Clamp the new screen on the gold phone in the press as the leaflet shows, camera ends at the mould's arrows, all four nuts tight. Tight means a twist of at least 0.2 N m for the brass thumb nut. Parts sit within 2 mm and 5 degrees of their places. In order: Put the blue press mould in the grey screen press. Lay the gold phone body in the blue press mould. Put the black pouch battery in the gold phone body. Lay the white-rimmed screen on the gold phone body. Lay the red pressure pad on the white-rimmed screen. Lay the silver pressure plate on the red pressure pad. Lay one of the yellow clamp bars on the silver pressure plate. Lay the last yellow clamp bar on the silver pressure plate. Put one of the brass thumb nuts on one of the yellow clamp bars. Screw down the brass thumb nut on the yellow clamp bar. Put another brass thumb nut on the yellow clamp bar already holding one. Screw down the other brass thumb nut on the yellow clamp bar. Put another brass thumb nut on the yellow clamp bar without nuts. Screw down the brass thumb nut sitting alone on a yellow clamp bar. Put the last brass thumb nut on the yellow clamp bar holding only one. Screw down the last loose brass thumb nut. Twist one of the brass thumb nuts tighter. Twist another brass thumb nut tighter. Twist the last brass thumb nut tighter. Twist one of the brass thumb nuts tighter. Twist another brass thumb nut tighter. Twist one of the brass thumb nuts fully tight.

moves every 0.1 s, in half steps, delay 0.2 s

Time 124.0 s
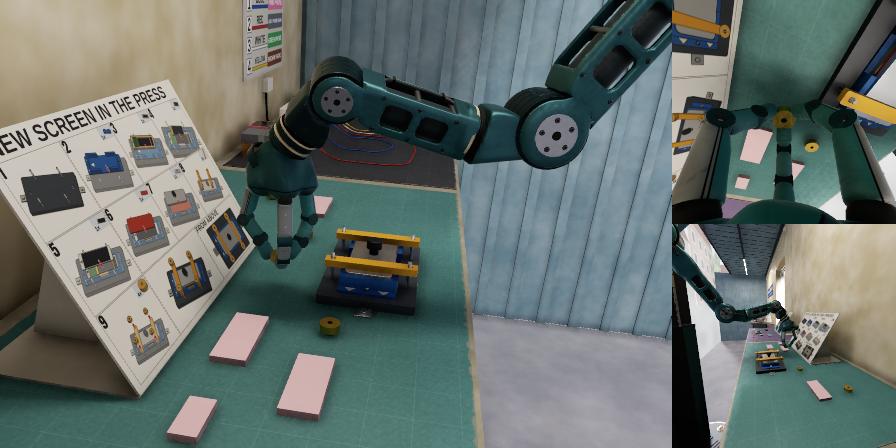C522 R489583433500600500595500468020t500482651i516509651m484509652e569535431

R624494509498492498500t500528483i466481472m535480471
R620496511499494496500
R608500509501494496500
R590504508500494498500
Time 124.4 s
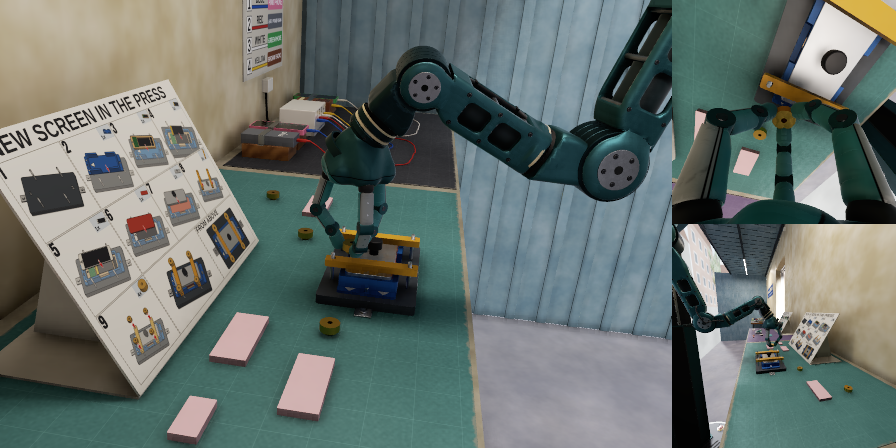C522 R514579435499600500596501473019t500482651i515509651m484509651e590545433

R562510505
R536514503
R516510502
hold
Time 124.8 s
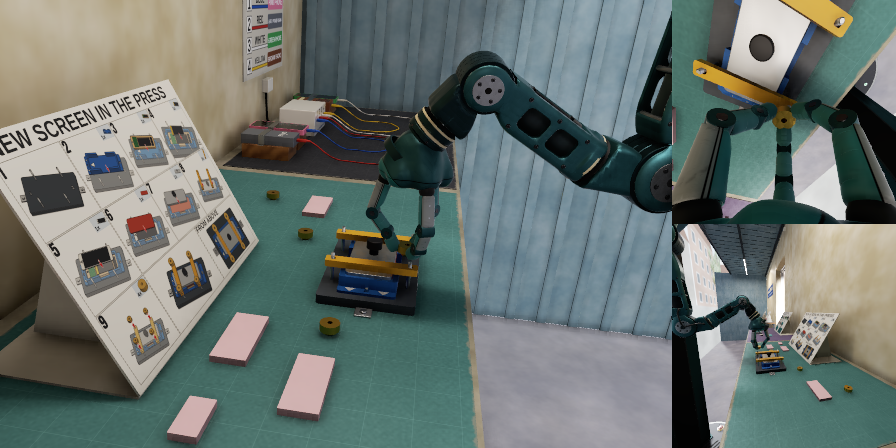C522 R531580436499600500597501476019t500482651i515509651m484509651e609549434

hold
R496502499
R496504499
R498506500
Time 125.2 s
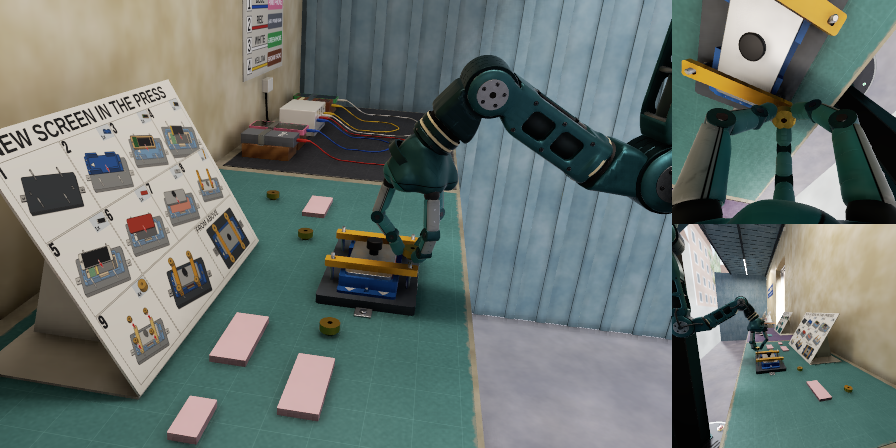C522 R533581436500600500597500476019t500482651i515509651m484509651e611549434

R498508500
R500510500
R500508500500506500500
R502508500500542498500
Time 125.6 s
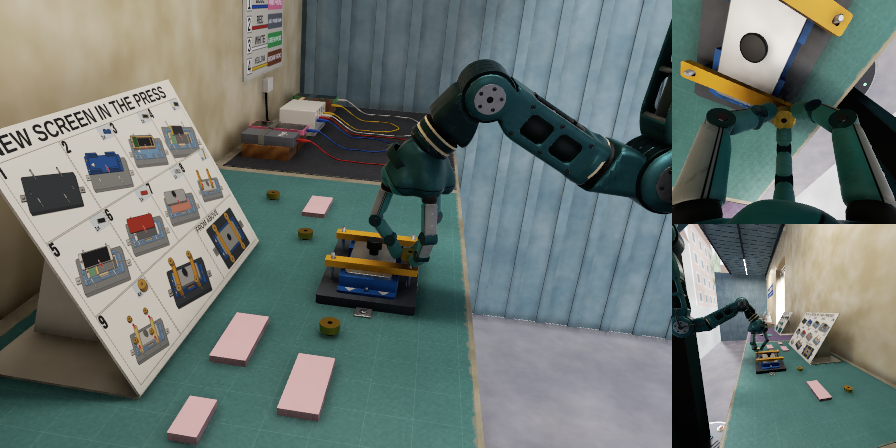C522 R532583436500600500597500476019t500482651i515509651m484509651e611549434

R502508498500580498500
R500508498500598498500
R498504500502602500500
R498500502502602500500
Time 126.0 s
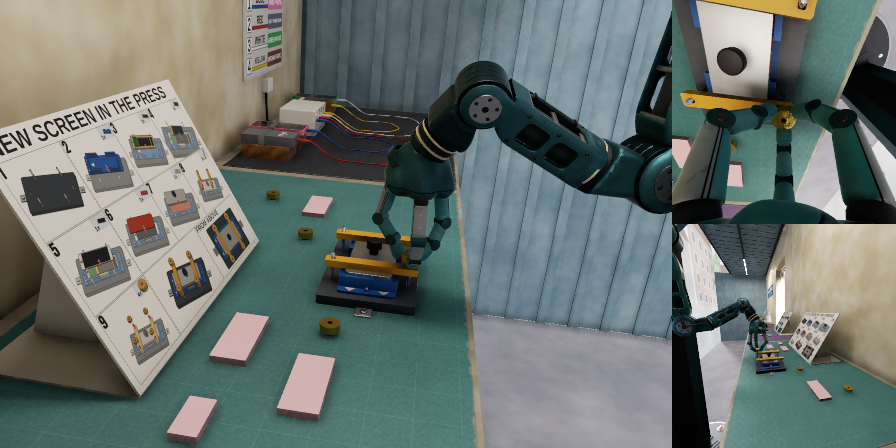C522 R532584436501600499580499440019t500482651i515509651m484509651e608549433

R498500502500594500500
R498500502500558500500
hold
R498500502500504498500
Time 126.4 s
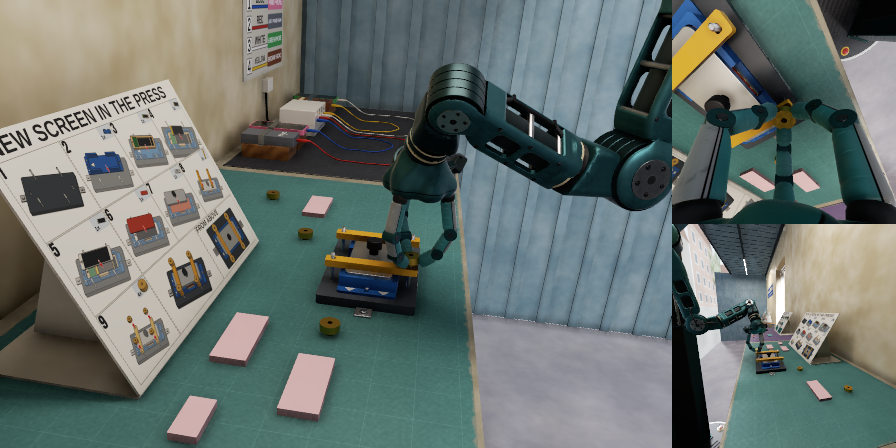C522 R532584436500600499527500404019t500482651i515509651m484509651e599547431

hold
hold
R497498504500496500500t500521488i473484481m527483481
R497496504500494502500t500508497i490494495m510494495
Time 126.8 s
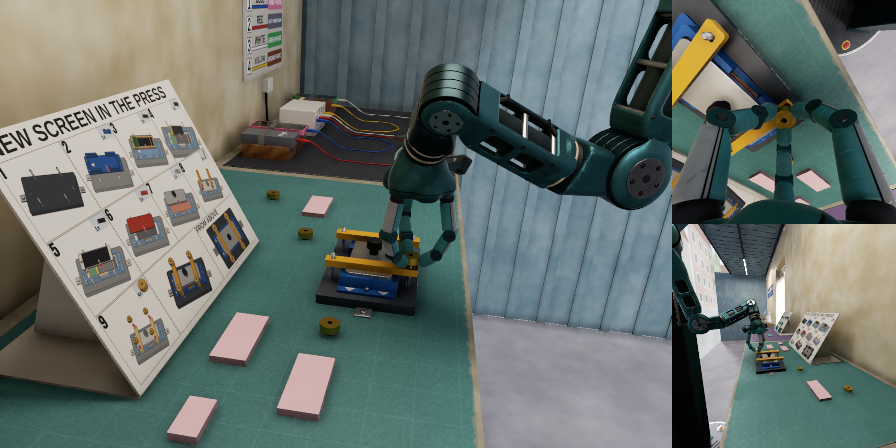C522 R532584436500600500518500402019t500482651i515509651m484509651e597547430

R497496504500492502500t500499500i499500500m500500501
R497496504500492500500t500499500i501500500m499500500
R497498504500492500500t500498499m499500499
R497496504500492500500t500498500i501500499m499501499
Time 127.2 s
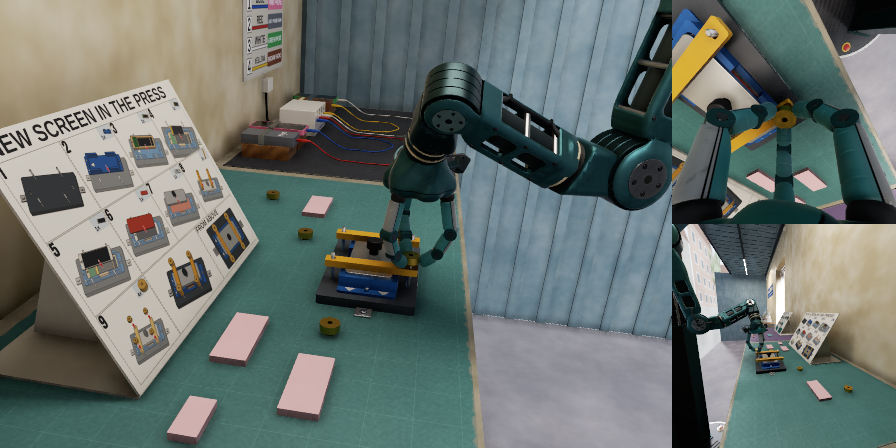C522 R532583436500600500522500402023t500481651i518510652m482510652e597547430

R500490502500486500500t500496500i501501499m497502499
R500484500500478500500t500497500
R500482500500474500500
R502482500500474500500i502501500m499501501
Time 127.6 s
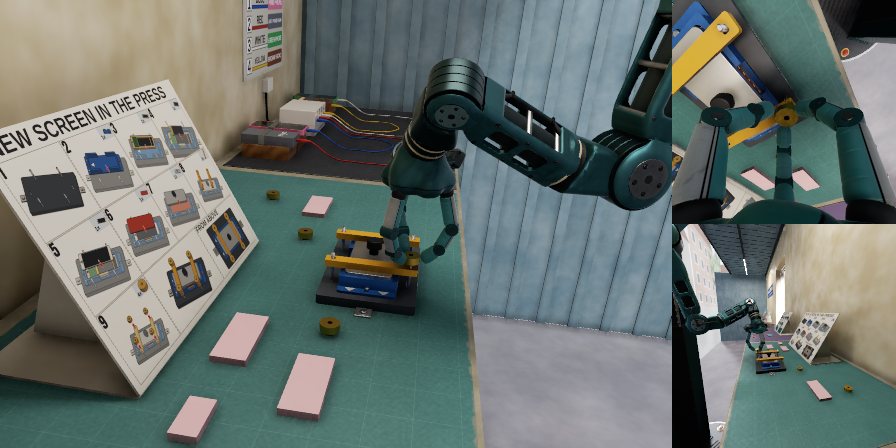C522 R532582436500600500530500405029t500478651i520512652m480511651e598547431

R502490500500484500500t500498501m499501501
R500498500500494500500t500497501i502501501m498501501
Ri502501501
R500500500t500498501
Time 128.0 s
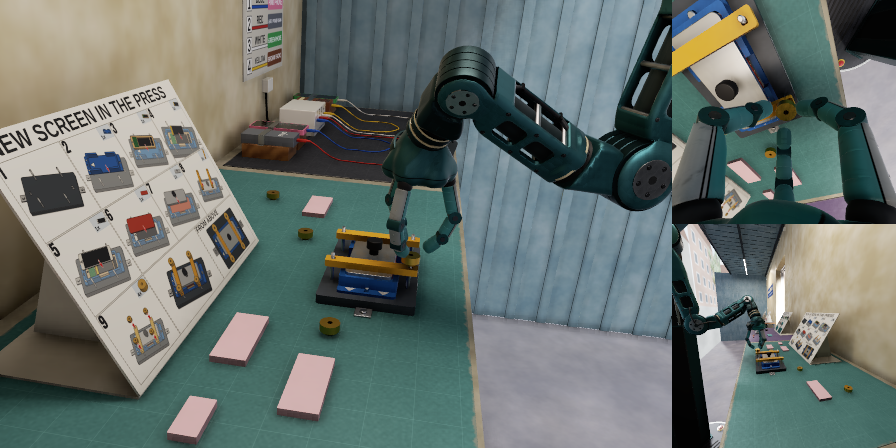C522 R532579437500600500544500410033t500476651i521512652m478513652e599547431

R502500498500496500500t500501500i498499500m502499500
R510500497500470500500t500504500i496498500m504498500
R521500495500444500500t500504500i496498500
R525498493500432500500t500504500i496498500m504498500
R526500489500430500500t500504500i496497500m504498500
